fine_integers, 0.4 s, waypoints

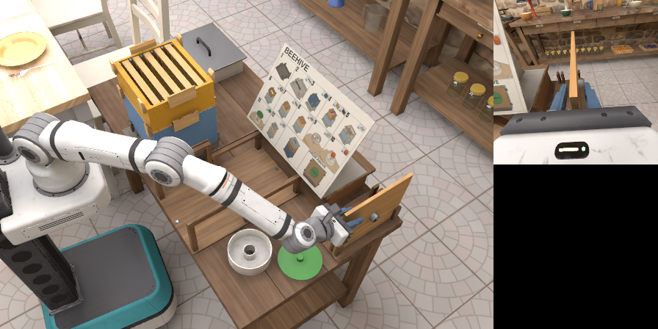R 778 -486 185, 92 14 -37, 15 -99 0, 31. Base. Camera 226 -966 1288, 25 56 -79, 91 -42 0
77839,-48572,18498,-25298,-1886,-17056,3117,0,0,0

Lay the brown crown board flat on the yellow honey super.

77974,-48539,18457,-25289,-1869,-17091,17,10,4,4
